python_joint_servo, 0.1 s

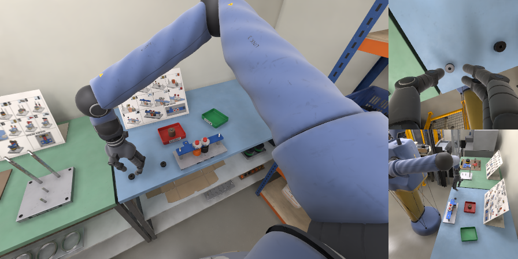R joints 107 6 -114 114 -64 8 -54, 580 122 70, -1 0 -100, -35 -94 1, 39, tips 0 -31 176, 15 30 178, -15 31 178. Torso joints 704. Base. Camera 135 -27 674, 68 -23 -70, -32 -95 0
arm.servo_j([1.874, 0.111, -1.982, 1.993, -1.113, 0.134, -0.940])
arm.gripper.move(0.039)
arm.move_thumb(0.000, -0.031, 0.176)
arm.move_index(0.015, 0.030, 0.178)
arm.move_middle(-0.015, 0.031, 0.178)
torso.move(0.704)
base.move(0.000, 0.000, 0.000)

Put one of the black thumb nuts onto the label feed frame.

arm.servo_j([1.864, 0.091, -1.982, 1.978, -1.104, 0.124, -0.976])
arm.gripper.move(0.040)
arm.move_index(0.015, 0.031, 0.178)
base.move(0.000, 0.000, 0.001)
